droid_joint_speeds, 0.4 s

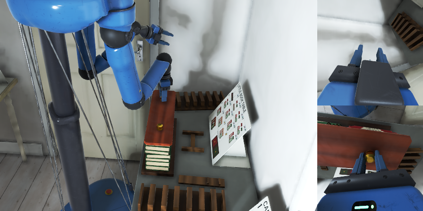R joints -39 11 94 0 -105 52, 408 50 232, 0 0 -100, 22 98 0, 29. L joints 4 -9 140 4 -65 -94, 525 235 475, 91 0 -42, -42 2 -91, 43. Torso joints 831. Base. Camera -271 -1291 1209, 36 74 -57, 90 -43 2

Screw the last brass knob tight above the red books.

[0.01, 0.00, -0.01, 0.00, 0.00, 1.90, 0.77, 0.00, 0.00, 0.00, 0.00, 0.00, 0.00, 0.54, 0.000, 0.000, 0.000, 0.000]
